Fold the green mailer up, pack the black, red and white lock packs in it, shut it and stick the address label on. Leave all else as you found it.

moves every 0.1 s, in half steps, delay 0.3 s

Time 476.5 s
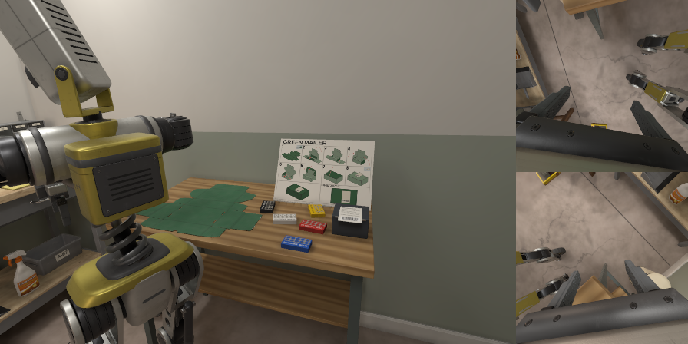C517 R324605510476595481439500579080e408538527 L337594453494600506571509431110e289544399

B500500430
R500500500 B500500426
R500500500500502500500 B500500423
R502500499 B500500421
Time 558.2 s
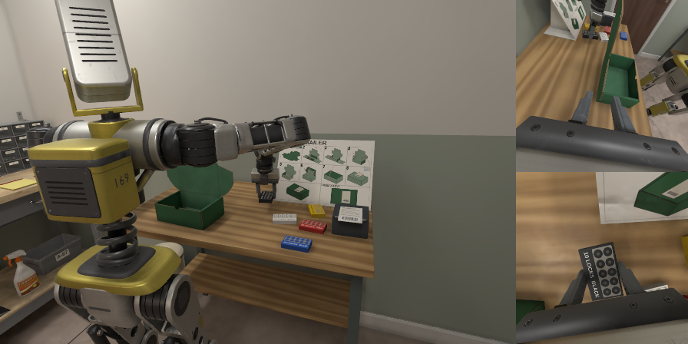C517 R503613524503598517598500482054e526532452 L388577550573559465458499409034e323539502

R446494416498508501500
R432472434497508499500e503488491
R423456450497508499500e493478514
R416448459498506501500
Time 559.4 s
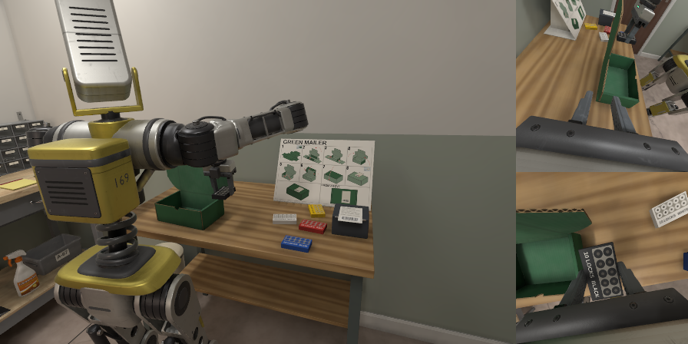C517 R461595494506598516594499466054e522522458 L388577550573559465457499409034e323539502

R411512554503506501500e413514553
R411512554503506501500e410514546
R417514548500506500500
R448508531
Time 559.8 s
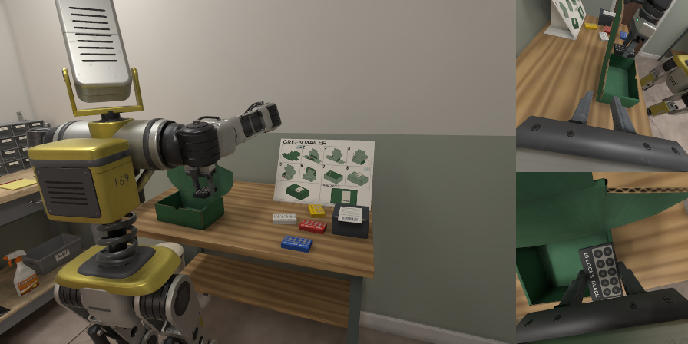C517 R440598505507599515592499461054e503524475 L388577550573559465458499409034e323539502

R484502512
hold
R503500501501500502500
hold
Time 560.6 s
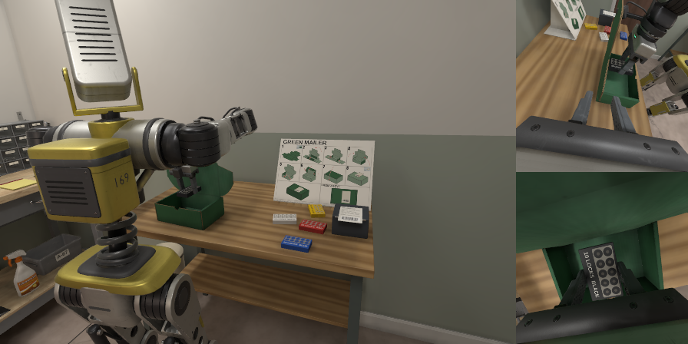C517 R424600515507599515591500458054e486528482 L388577550573559465458499409034e323539502

R500606500e481558503
R500600500e479552501
R499572498
R499538498
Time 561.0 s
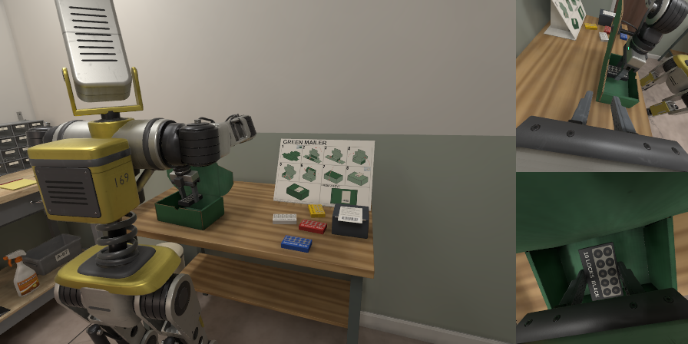C517 R424613515507599515590500457054e484533483 L388578550573559465458499409034e323539502

R500514500
hold
hold
R502500499500500500528
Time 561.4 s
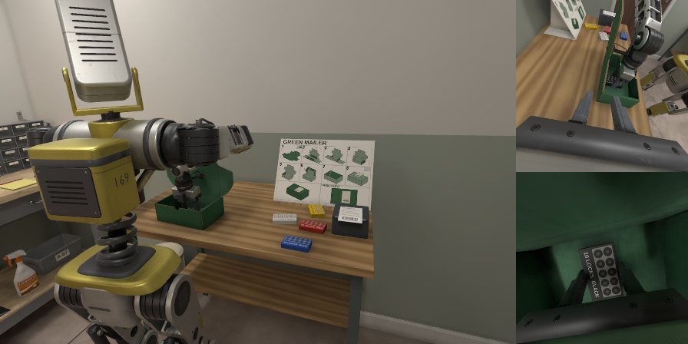C517 R424626515507599515591500458054e481542483 L388577550573559465458499409034e323539502

hold
R500500500
hold
R498492501
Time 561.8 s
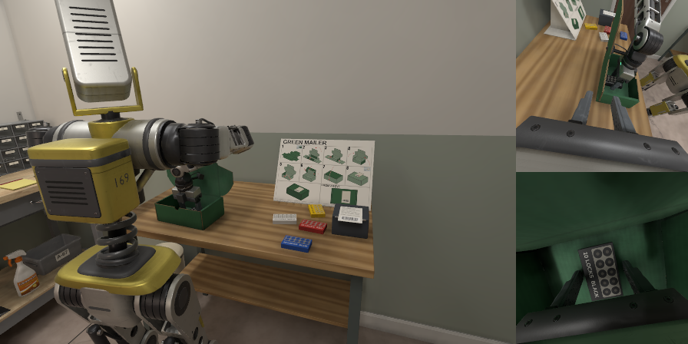C517 R424626515507599516591500458082e482542483 L388577550573559465458499409034e323539502

R500456500
R502414499
R508398495e525438498
R519404488499498498500e529438493 Le500498500
R539430475499486498500e549450483
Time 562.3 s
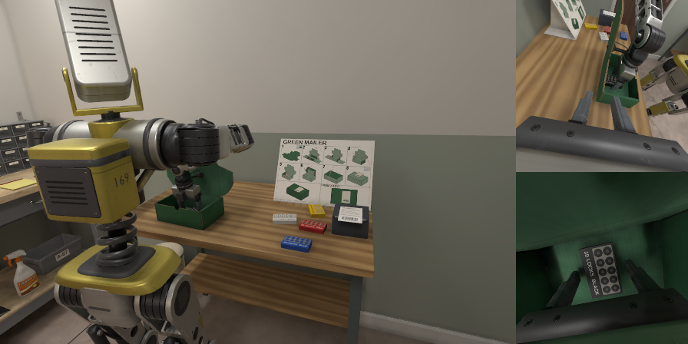C517 R424622515507599516591500458082e483540483 L388578550573559465458499409034e323539502

R559462462500472500500
R577486453500464500500
R586500449500464500500
R592506455498464501500
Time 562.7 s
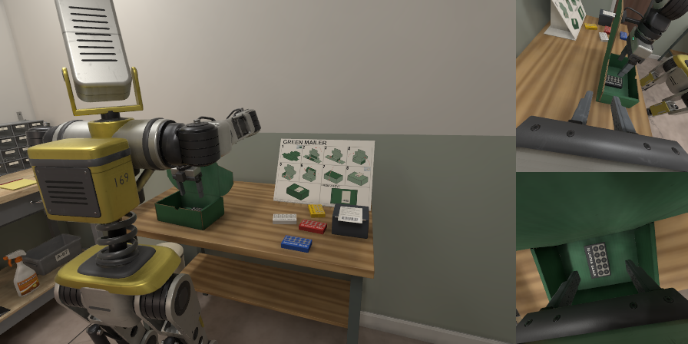C517 R428602512507598516592500462082e490528481 L388577550573559465457499409034e323539502

R597506462497462499500e590490426
R599506470499462498500
R601508476500464500500
R602510477500464500500
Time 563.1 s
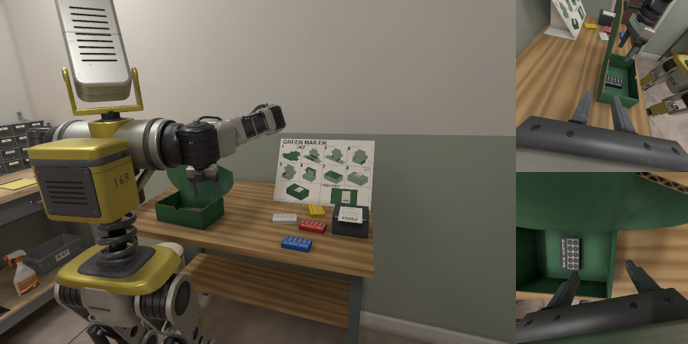C517 R447601502501598518599501488082e511525469 L388577550573559465458499409034e323539502

R602508477499462498500
R600506478499462498500
R602508477500464500500
R602508477500464500500
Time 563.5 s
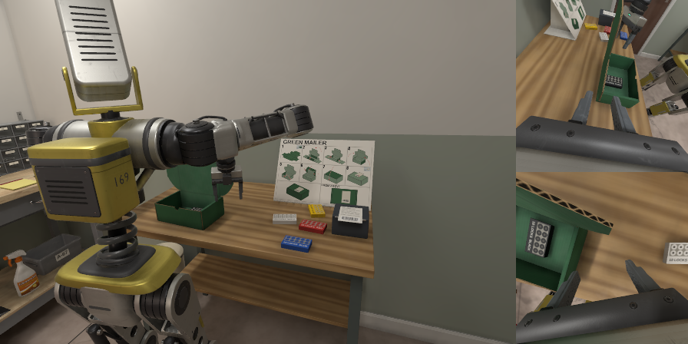C517 R469602496497598517599500517082e528525449 L388578550573559465458499409034e323539502

R601508476499462498500
R601508476499462498500
R602508477500462500500
R604508476500462500500
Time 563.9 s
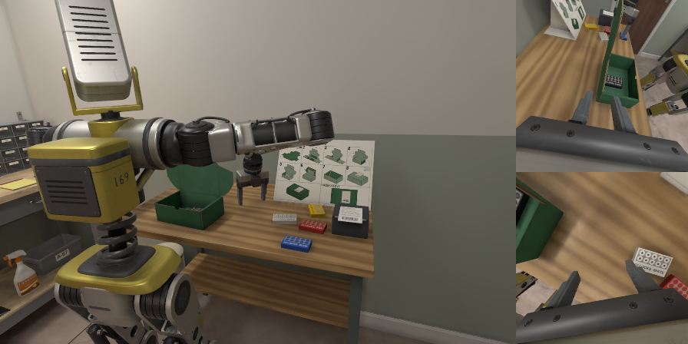C517 R492604491492598516590501543082e537527427 L388577550573559465458499409034e323539502

R602506477502462499500
R602506477502462499500
R604508476499462498500
R604508476499462498500
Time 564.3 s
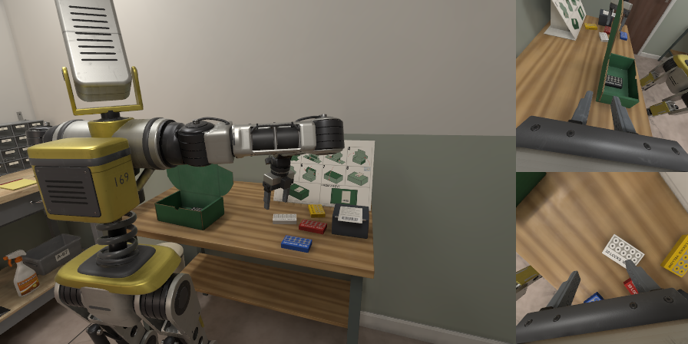C517 R514606485488598512574501567082e539530412 L388577550573559465458499409034e323539502

R595506477502466499500
R558504487502478499500
R518502495
hold
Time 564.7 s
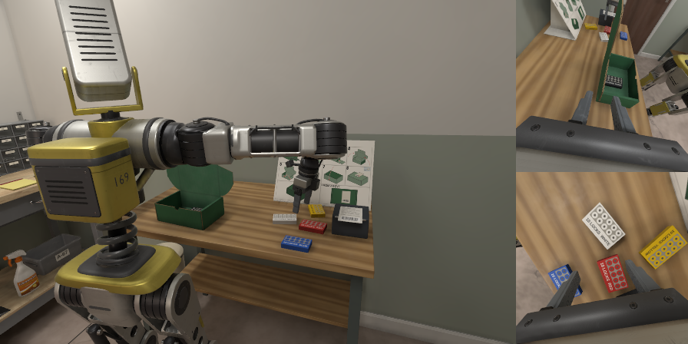C517 R537607480485598509553501585082e539531407 L388577550573559465458499409034e323539502

R498500501
hold
hold
hold
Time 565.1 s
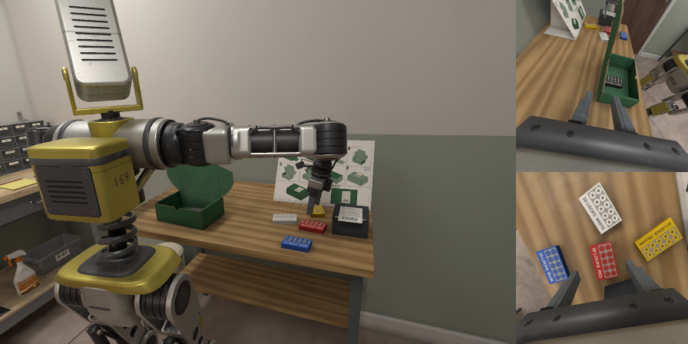C517 R544608478484598508544500590082e538531407 L388577550573559465458499409034e323539502

hold
R502530503
R503560505
R501572502
R500566500
R500552500
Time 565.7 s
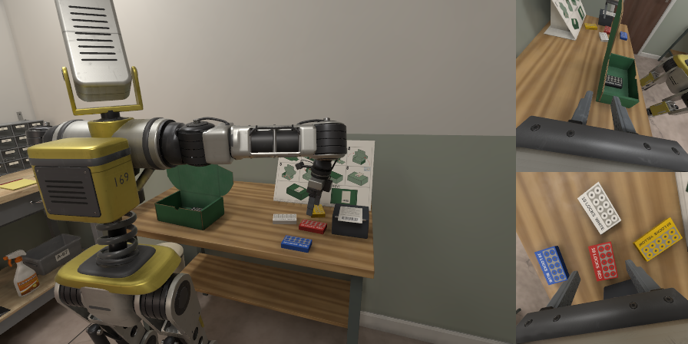C517 R544610479484598508544500590082e539531408 L388577550573559465458499409034e323539502

R500536500
R500518500
hold
R500500500
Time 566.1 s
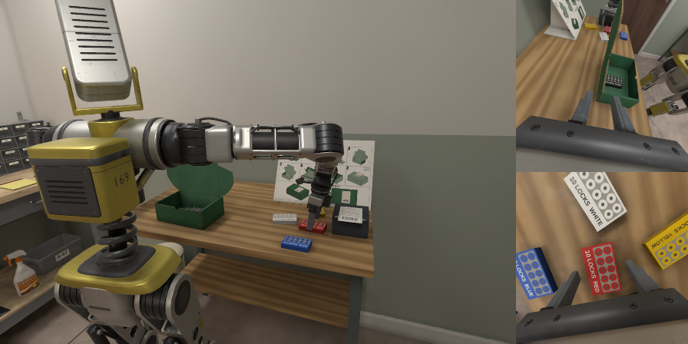C517 R544623479484598508544500590082e538534414 L388577550573559465458499409034e323539502

hold
R500500500499500498469
hold
hold
R500500500500500500494
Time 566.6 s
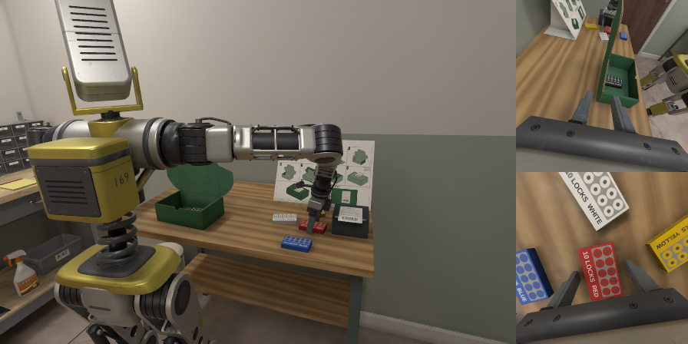C517 R544627479484598508544500590082e538535415 L388577550573559465458499409034e323539502

hold
hold
R500456500
R496412500
R481402503501504502500
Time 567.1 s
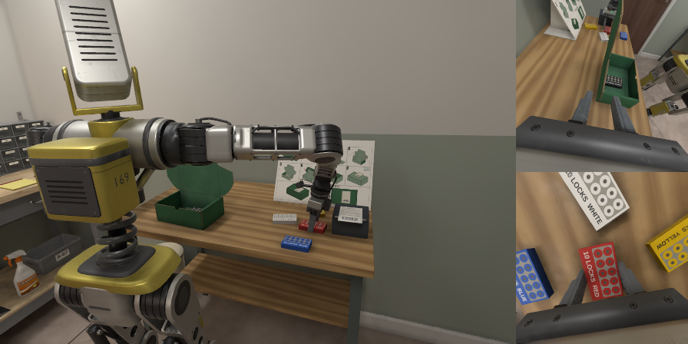C517 R544627479485599508544500590054e538535415 L388577550573559465458499409034e323539502

R460418504499512503500
R435448506498522501500
R414472507500530500500
R404486509500536500500
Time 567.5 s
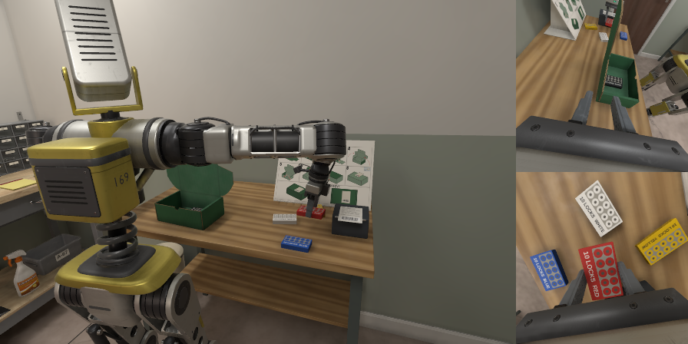C517 R543612479485598508545499589054e539532409 L388577550573559465457499409034e323539502

R399492510498536501500
R397494509498536501500
R397494509501536502500e502492532 Le500502500
R397492509501536502500
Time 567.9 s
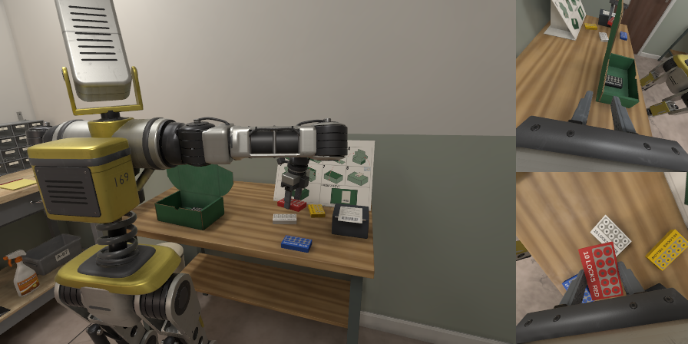C517 R523604481488599511566499575054e538531405 L388577550573559465457499409034e323539502

R397492509500536500500
R396494508498536501500
R397492509499538503500
R398492511501538502500e478492595
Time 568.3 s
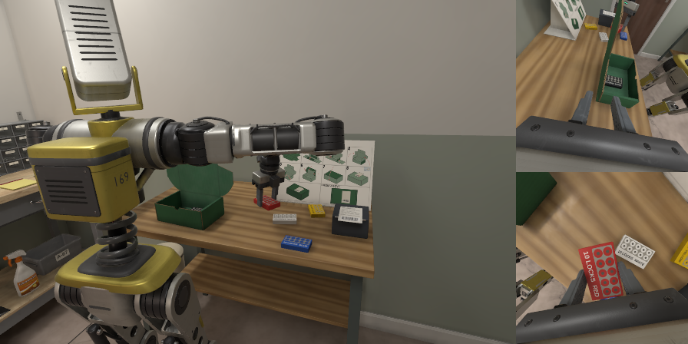C517 R500602483491598515583499555054e539530412 L388577550573559465458499409034e323539502

R400494514500536500500e468488609
R404496524500536500500
R405496533500538500500
R407498543498538501500
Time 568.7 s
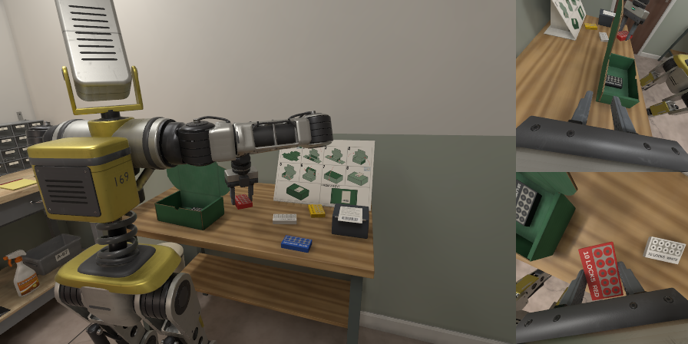C517 R477601486495598517595499530054e536529431 L388577550573559465458499409034e323539502

R410498553501536502500
R414498555501536502500e420506590
R415498557500536500500e413502579
R414498558500536500500e411504569
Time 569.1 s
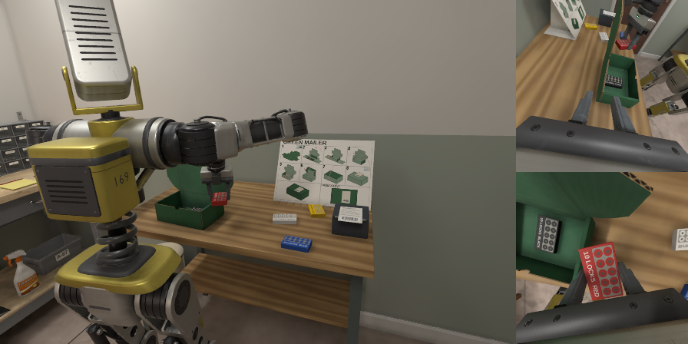C517 R456600494500599517600500503054e524529456 L388577550573559465458499409034e323539502

R415500557503536501500e405510559
R414500555503534501500e404508550
R419498552501532502500
R449498532501520502500
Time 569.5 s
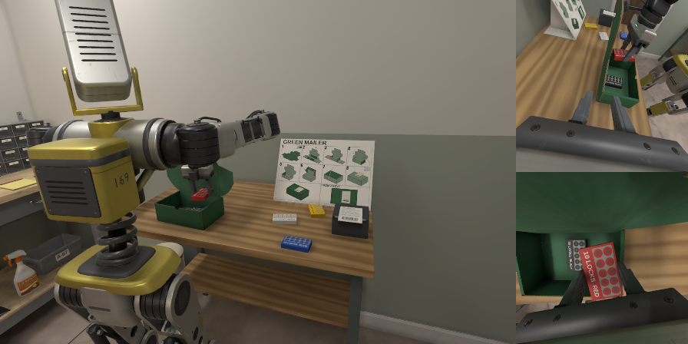C517 R437600506505599516597500475054e504530474 L388578550573559465458499409034e323539502

hold
hold
hold
hold
